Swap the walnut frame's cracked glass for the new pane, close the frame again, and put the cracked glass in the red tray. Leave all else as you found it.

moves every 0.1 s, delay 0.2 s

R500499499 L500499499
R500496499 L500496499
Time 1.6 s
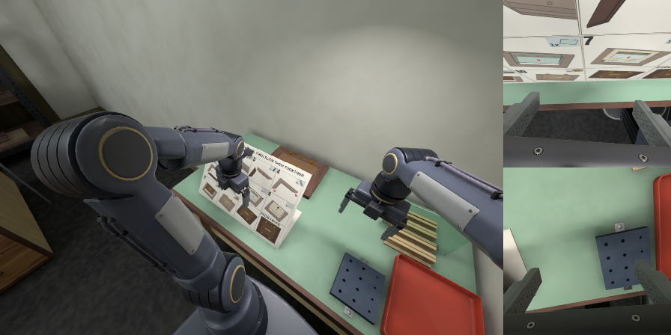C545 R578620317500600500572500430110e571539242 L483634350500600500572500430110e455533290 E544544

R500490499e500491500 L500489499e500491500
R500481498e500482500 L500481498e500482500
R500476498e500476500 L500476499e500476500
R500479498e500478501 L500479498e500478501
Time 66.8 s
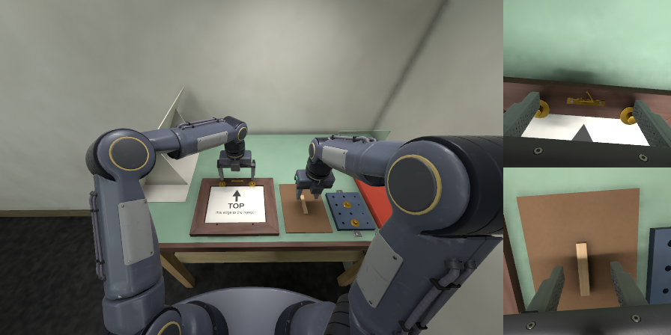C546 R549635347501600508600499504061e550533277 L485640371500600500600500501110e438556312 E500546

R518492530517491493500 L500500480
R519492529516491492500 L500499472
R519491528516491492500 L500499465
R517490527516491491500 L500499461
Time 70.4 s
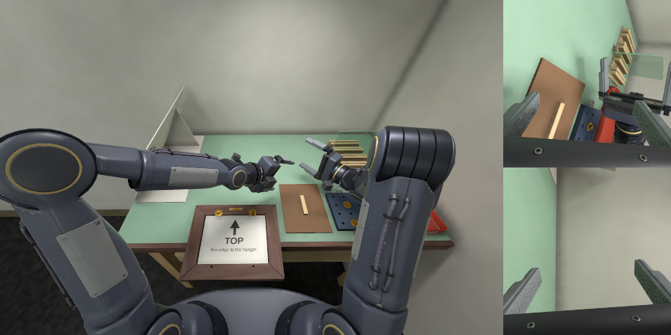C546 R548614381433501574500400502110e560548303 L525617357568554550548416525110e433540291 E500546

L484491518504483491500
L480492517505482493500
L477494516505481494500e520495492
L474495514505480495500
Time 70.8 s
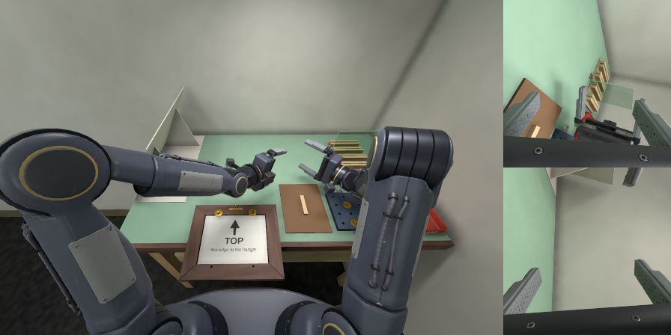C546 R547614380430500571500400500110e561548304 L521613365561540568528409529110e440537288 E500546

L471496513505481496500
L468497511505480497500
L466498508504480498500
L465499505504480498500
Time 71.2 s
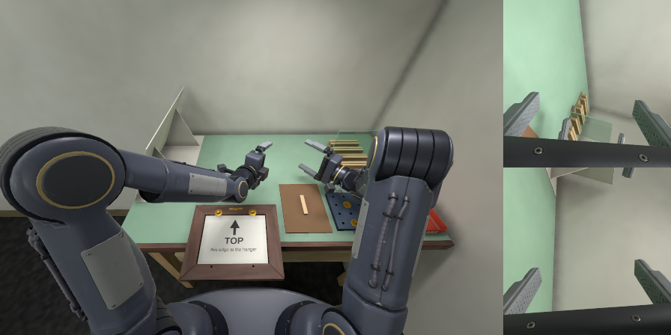C546 R547614380430500571500400500110e561548304 L511611371543531585513405528110e447536285 E500546

L463500503504480499500
L461500501504480501500
L464500499503482502500
L476500498502488501500
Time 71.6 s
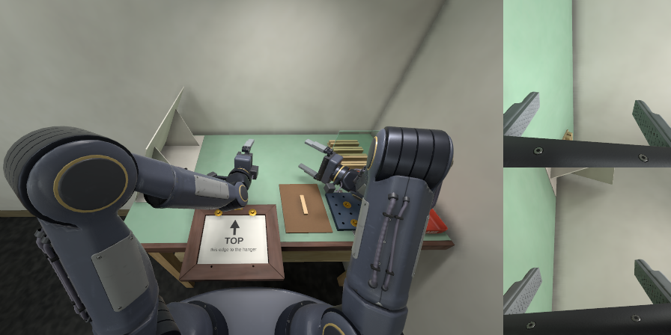C546 R547614380430500571500400500110e561548304 L496611374518525595503403525110e451535284 E500546

L491500498
hold
hold
hold
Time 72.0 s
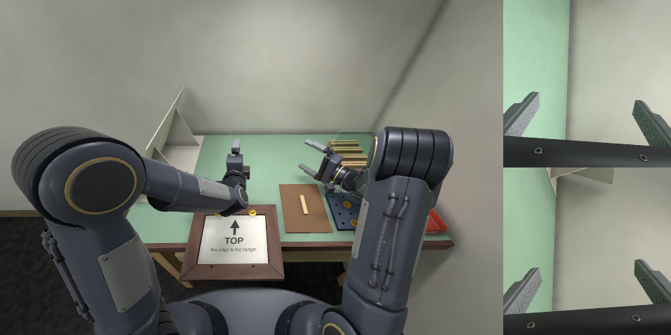C546 R547614380430500571500400501110e561548304 L486611374501522598500402522110e453535283 E500546

B495500500
B486500500
R499498497501500500500 B475500500
B464499501
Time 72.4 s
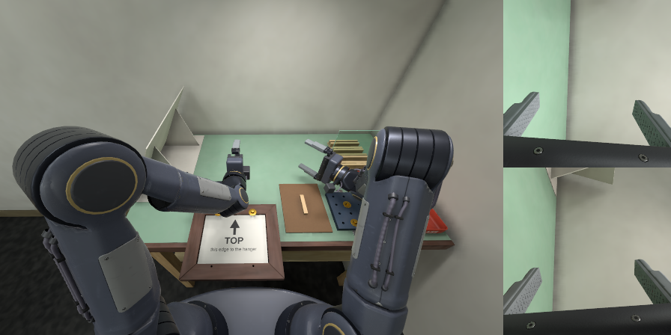C546 R547614379430500571500400501110e561548304 L487611374501522597500403522110e453535283 E500546

B455499501
B447499501
B441500501
B434500501
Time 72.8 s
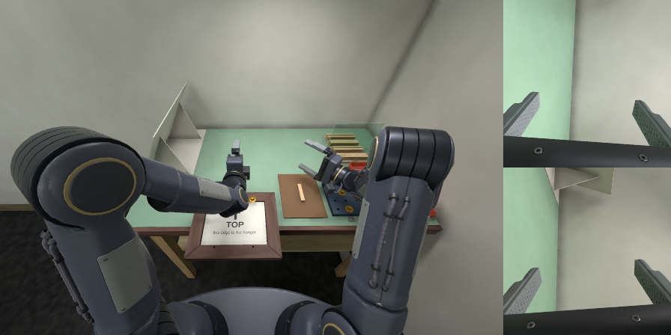C546 R547613379430500571500400500110e561548306 L487611374501522598500402522110e453535285 E500546

B431499501
B429499501
B426499501
B429499501
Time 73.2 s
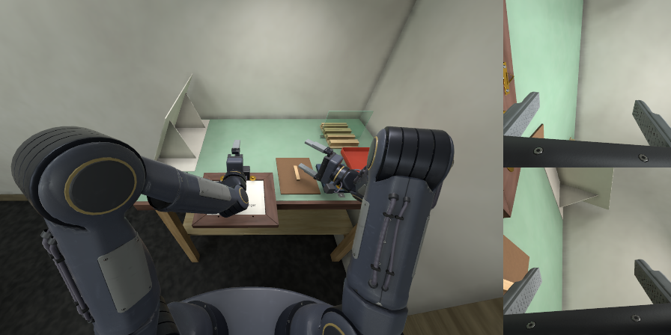C546 R547614379430500571500400500110e561548307 L487611374501522597500403522110e453535287 E500546

B430499501
B435500501
B439500501
B446499501
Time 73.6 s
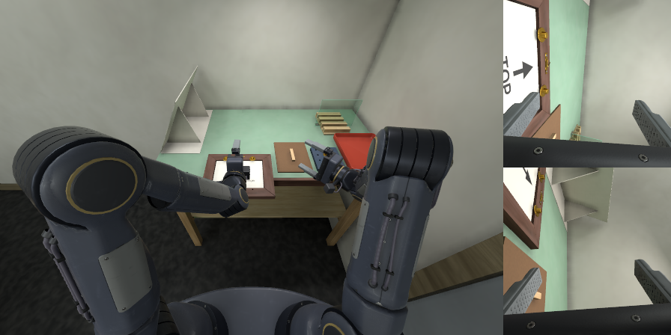C546 R547613380430500571500400500110e561548308 L487611374501522598500402522110e453535287 E500546

B456499501
B466500500
B475500500
B485500500
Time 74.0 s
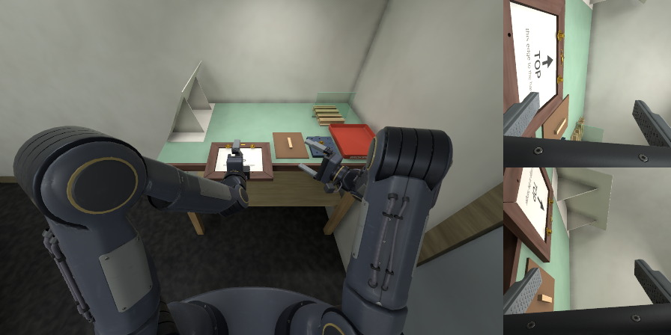C546 R547613380430500571500400500110e561549307 L487611375501522598500402522110e453535286 E500546

hold
hold
hold
hold
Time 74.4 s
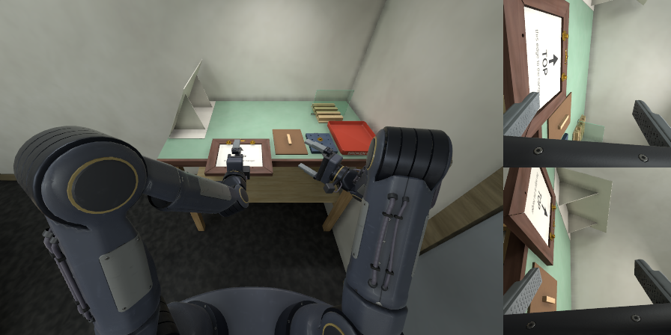C546 R547613380430500571500400500110e561549304 L487611374501522598500402522110e453535284 E500546

hold
R499500499 L500500499
R499504499e500505501 L499504499e500505501
R500506499e500508500 L499506499e500507500
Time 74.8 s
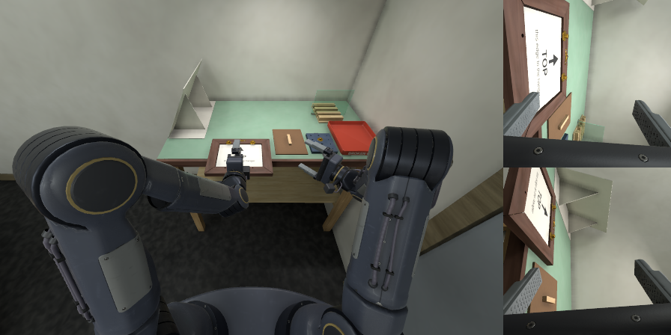C546 R547613380430500571500400500110e561548304 L487611374501522598500402522110e453535283 E500546

R500505499e500507500 L499505499e500507500
hold
hold
R494520502500497505500 L500499499500500500460
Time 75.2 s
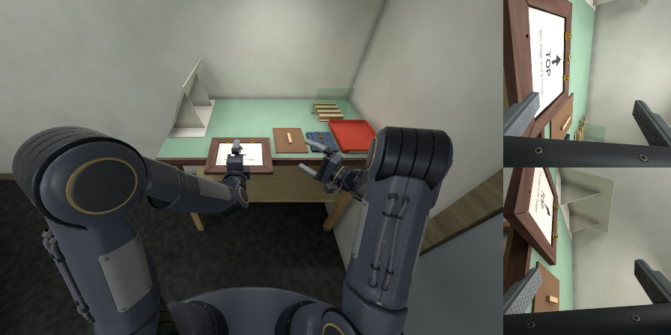C546 R547614380430500571500400500110e561548304 L487611374501522598500402522110e453535283 E500546

R490542505499493510500 L500500499500500500460
R488555508499491512500 L500500500500500500460
R487554507499491513500
R485549505499491513500
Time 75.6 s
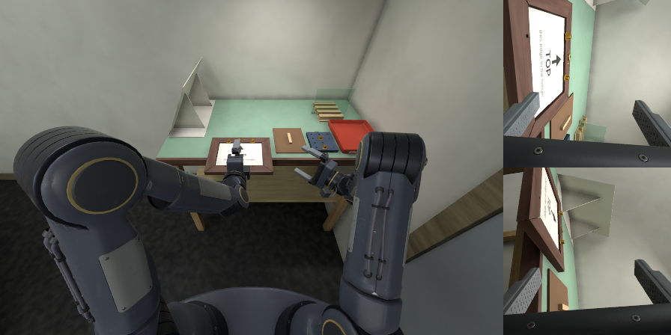C546 R544625382426494567509400501110e562556312 L487611374501522597500403522110e453535284 E500546

R483547505499490514500e516561527 L499499498500500500460
R479543504500489514500e523560519 L499500499500500500460
R478536504500489514500e524558512 L500500499500500500460
R475533503500488515500e517559509 L499500499500500500466
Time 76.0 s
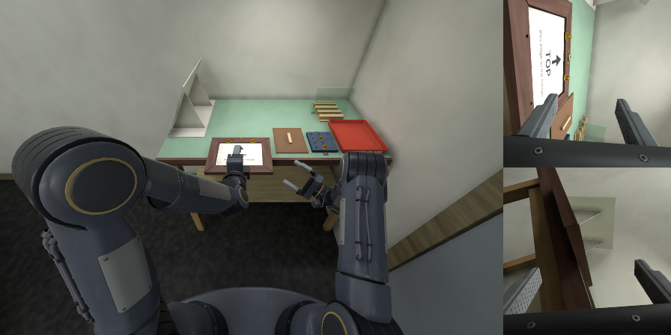C546 R538645384420479556528404505110e567581327 L487611374501522597500403522060e453535283 E500546

R474531503499488515500e510562507 L499502500
R469526503499488514500e501558505 L498510501e502501504
R464519505500489512500e489551504 L498519503e512508518
R454510507500490511500 L498528506
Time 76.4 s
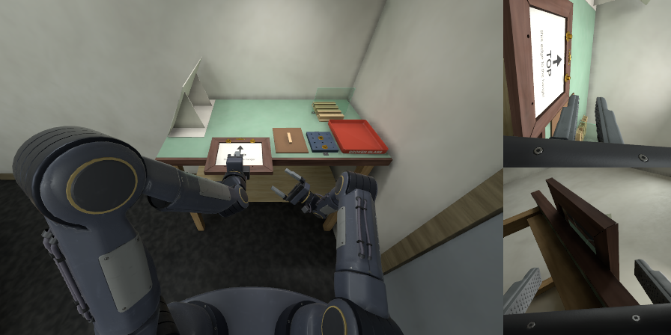C546 R528658386418462542546412511110e574605331 L487612374501522597500403522019e453535283 E500546

R448502507500492509500 L498533509
R443499507500492509500 L498532513
R443497508500493508500 L498524516
R445497508500493508500 L499517519
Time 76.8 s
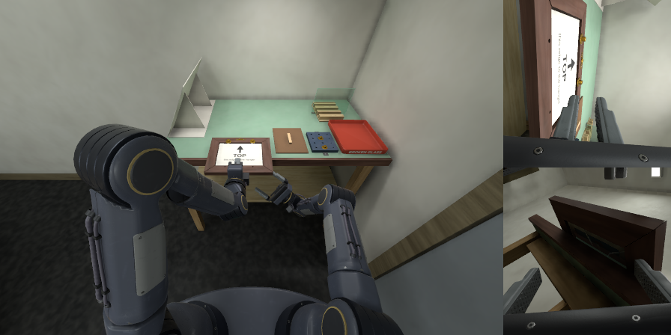C546 R509663389419449531557420518110e566623333 L486624377501523597500403523019e459540292 E500546

R449496507500494507500 L500514518
R455496506500495505500 L500509512
R464495506500497504500
R473494505
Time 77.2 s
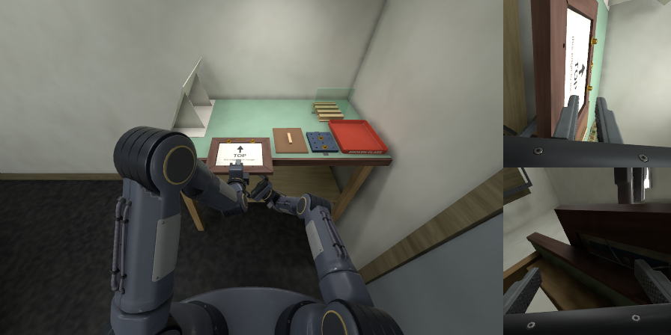C546 R487662392423440522564427524110e551635332 L486631385501522597500403522019e462547301 E500546

R482493504
R488491503
R493488501
R497487500
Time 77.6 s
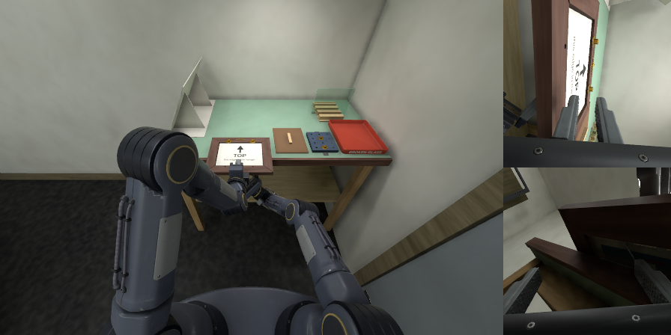C546 R477659395424438521565429525110e542640330 L486632386501522597500403522019e463548302 E500546

R500487499
R500488499
R500487500
R500487500
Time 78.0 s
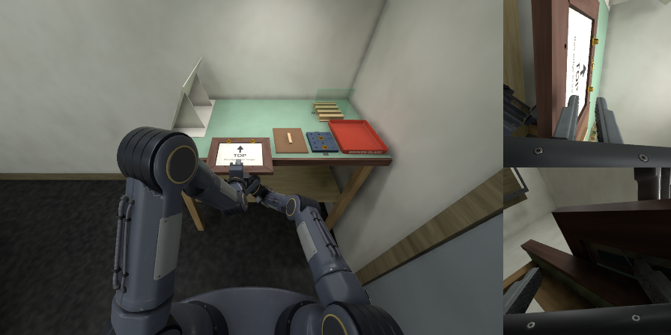C546 R476655395424438521565429525109e542635332 L486632386501522597500403522019e463548302 E500546

R500487500
R500488500
R500489500
R500492499
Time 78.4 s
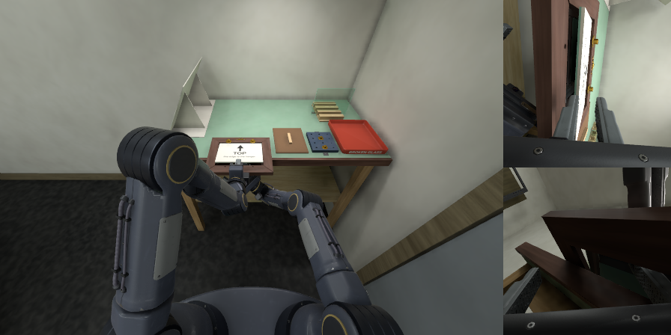C546 R476650395424438521565429525110e543630333 L486632386501522597500403522019e463548302 E500546

hold
hold
R500499499
L500499500
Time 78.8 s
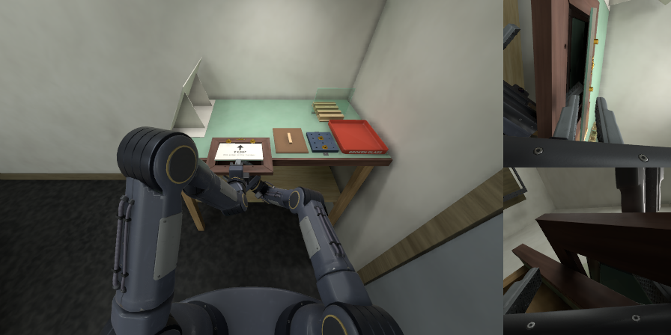C546 R476648395424438521565429525109e544627334 L486632386501522597500403522019e463548302 E500546

L500498506499499500500
L499498512498499500500
L499498514497500500500
L499499514
L500500512499500500500
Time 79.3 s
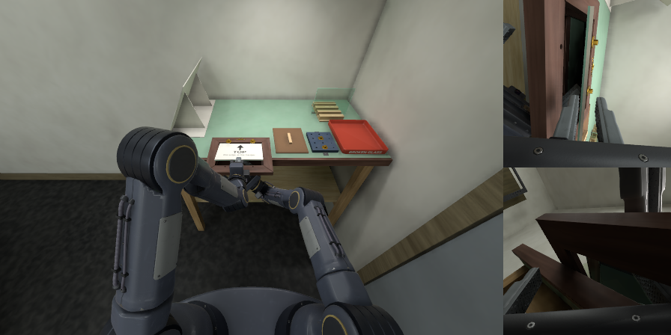C546 R476648395424438521565429525109e544627334 L486631389500524597500403524019e463548303 E500546

L500502511
L500502510
L499502510
L499501507
